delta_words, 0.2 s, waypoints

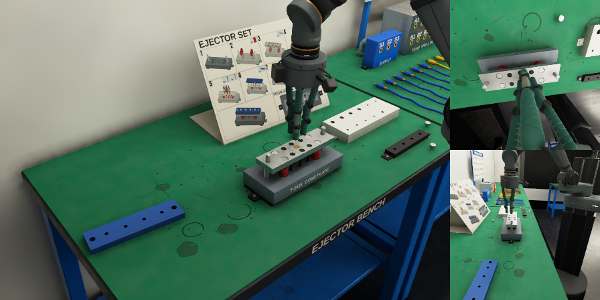R 179 593 962, 1 100 0, 25 0 97, 20. Base. Camera 722, 0 56 83, 100 0 0

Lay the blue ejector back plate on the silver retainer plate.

R near 1 tipaway 1 B523516455
